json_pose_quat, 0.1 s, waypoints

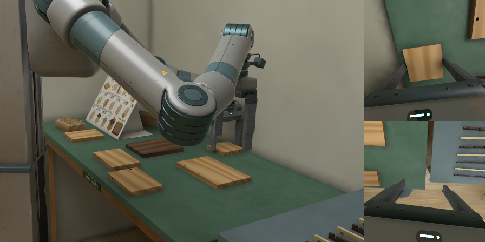R 497 -222 280, 0 -1 -100, 38 -92 1, 128. L 621 520 23, 0 0 -100, -86 -51 0, 128. Base. Camera 276 -1310 599, 8 97 -25, 100 -7 3
{"right": {"position": [0.497, -0.222, 0.280], "rotation": [0.004, 0.981, 0.196, -0.001], "gripper": 0.128}, "left": {"position": [0.621, 0.520, 0.023], "rotation": [0.001, -0.870, 0.493, 0.000], "gripper": 0.128}, "base": [0.000, 0.000, 0.000]}

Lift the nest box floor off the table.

{"right": {"rotation": [0.004, 0.981, 0.196, 0.004]}, "left": {"position": [0.622, 0.520, 0.016], "rotation": [0.000, -0.869, 0.496, -0.001]}}
